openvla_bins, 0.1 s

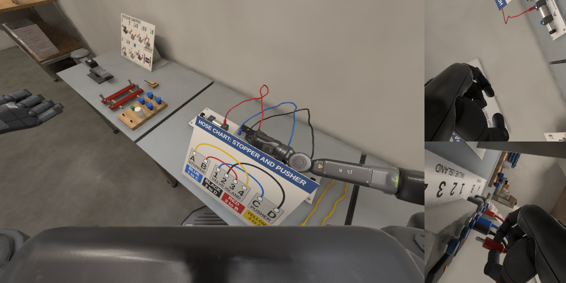R 203 -35 650, 1 -62 78, -100 -1 1, 2, tips 18 34 106, 19 57 107, 6 46 63, -10 43 55, -22 42 50. L -450 -105 394, 1 -65 76, -100 3 4, 16, tips 17 -26 106, 17 -69 108, 6 -44 74, -10 -40 66, -21 -39 60. Base. Head 0 56. Camera 640, 0 -55 -83

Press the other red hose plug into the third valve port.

128 128 128 128 128 128 0 128 128 128 128 128 128 128 128 128 128 128 128 128 128 128 128 128 128 128 128 128 41 128 128 128 128 128 128 128 128 128 128 128 128 128 128 128 128 128 128 128 128
